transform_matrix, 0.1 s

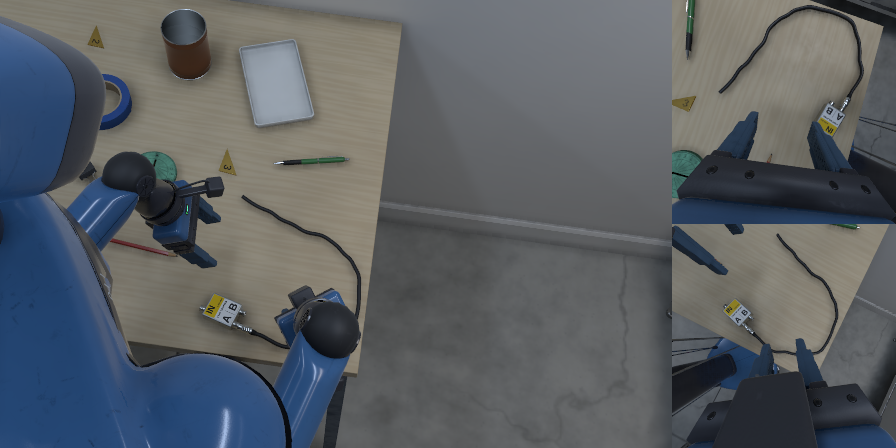R 353 -7 132, 17 45 -88, 97 -21 8, 34. L 324 200 93, 32 -27 -91, -67 -75 -2, 70. Base. Camera 50 -370 1359, 32 32 -89, 76 -65 4
right matrix: 0.149 0.975 0.166 0.353 0.866 -0.210 0.455 -0.007 0.478 0.076 -0.875 0.132; gripper: 0.034
left matrix: 0.674 -0.666 0.320 0.324 -0.611 -0.746 -0.265 0.200 0.415 -0.017 -0.910 0.093; gripper: 0.070
base: 0.000 0.000 0.000

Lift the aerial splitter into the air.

right matrix: -0.021 0.999 0.044 0.337 0.878 -0.002 0.479 0.006 0.478 0.048 -0.877 0.127
left matrix: 0.521 -0.817 0.247 0.296 -0.735 -0.577 -0.355 0.166 0.433 0.003 -0.902 0.086
